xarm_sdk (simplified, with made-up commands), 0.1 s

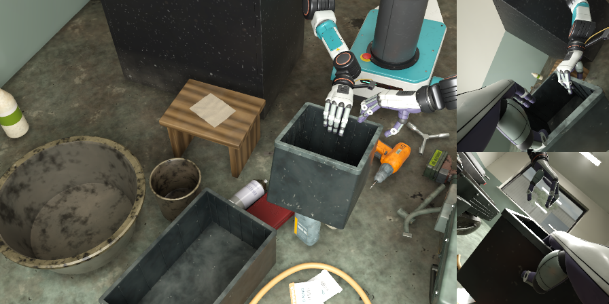R 611 -33 400, 70 7 -72, 70 18 69, 18, tips 17 30 123, 21 80 124, 4 46 122, -12 64 120, -28 66 108. L 701 80 564, 32 -32 -89, 22 94 -26, 58, tips 15 -11 122, 21 -84 123, 4 -84 123, -12 -85 120, -28 -86 105. Camera 1650 192 1583, -55 -32 -77, -43 90 -7
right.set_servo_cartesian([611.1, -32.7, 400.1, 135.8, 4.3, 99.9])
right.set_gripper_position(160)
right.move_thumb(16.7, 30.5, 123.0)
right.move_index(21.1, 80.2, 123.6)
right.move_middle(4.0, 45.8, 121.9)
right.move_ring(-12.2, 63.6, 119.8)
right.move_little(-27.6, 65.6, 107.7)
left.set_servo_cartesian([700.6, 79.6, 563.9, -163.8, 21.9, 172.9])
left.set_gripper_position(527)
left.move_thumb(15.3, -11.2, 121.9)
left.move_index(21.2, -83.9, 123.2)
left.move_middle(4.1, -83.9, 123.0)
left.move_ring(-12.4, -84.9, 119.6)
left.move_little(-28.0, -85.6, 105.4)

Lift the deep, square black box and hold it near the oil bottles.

right.set_servo_cartesian([612.5, -33.8, 407.5, 132.8, 4.9, 99.4])
right.set_gripper_position(23)
right.move_thumb(18.1, 76.3, 95.6)
right.move_index(21.3, 75.1, 123.7)
right.move_middle(6.0, 31.8, 113.0)
right.move_ring(-12.2, 63.5, 119.8)
right.move_little(-27.5, 65.2, 107.7)
left.set_servo_cartesian([700.1, 79.5, 564.4, -163.7, 21.9, 173.0])
left.set_gripper_position(532)
left.move_thumb(15.2, -10.3, 121.8)
left.move_index(21.1, -84.6, 123.1)
left.move_middle(4.1, -83.8, 123.0)
left.move_ring(-12.5, -84.7, 119.6)
left.move_little(-27.9, -85.7, 106.1)
